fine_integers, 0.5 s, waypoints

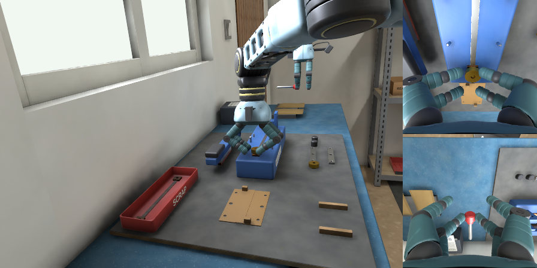R 482 -164 164, 0 0 -100, -24 97 0, 57, tips 19 -37 131, 19 37 131, -19 16 131, -19 -16 131. L 475 277 66, -4 14 -99, -97 -24 0, 21, tips 19 20 110, 19 -17 109, -19 -17 109, -19 17 109. Base. Camera 194 866 336, 56 -77 -30, -82 -56 -10
48241,-16432,16436,-3797,31176,57,5727,1857,-3686,13085,1857,3661,13078,-1857,1594,13072,-1857,-1567,13072,47533,27687,6572,-23978,18875,1720,2082,1869,1990,10962,1857,-1713,10871,-1857,-1749,10882,-1857,1722,10901,0,0,0

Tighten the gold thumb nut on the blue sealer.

48288,-16195,16455,-3797,31188,18,5774,1857,-3704,13086,1857,3695,13080,-1857,-105,12407,-1857,126,12354,46209,30715,6450,-23954,18858,1689,1789,1850,1681,10909,1857,-1718,10864,-1857,-1705,10871,-1857,1749,10881,21,25,5
